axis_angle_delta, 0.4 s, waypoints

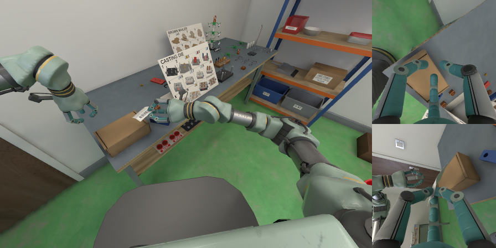R 513 70 194, 38 89 -26, -31 -14 -94, 0, tips 0 -9 146, 5 2 145, -5 3 146. L 542 343 183, 27 21 -94, 75 57 34, 28, tips 0 22 146, 19 -11 147, -19 -11 147. Base. Head -8 48. Camera 105 -11 558, 66 -9 -75, -14 -99 0

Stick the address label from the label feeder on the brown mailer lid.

right position: 1.7 9.4 -2.9; rotation: 0.34 0.67 -0.66 1.3; gripper: 0.1; thumb: 0.0 1.2 -0.7; index: -1.4 -0.7 -1.0; middle: 1.6 -0.9 -1.1
left position: 0.0 0.1 0.0; rotation: 0.23 -0.94 -0.24 0.3; gripper: 2.8; thumb: 0.0 0.0 0.0; index: 0.0 0.0 -0.1; middle: 0.1 0.1 0.0
base: 0.0 0.0 0.0
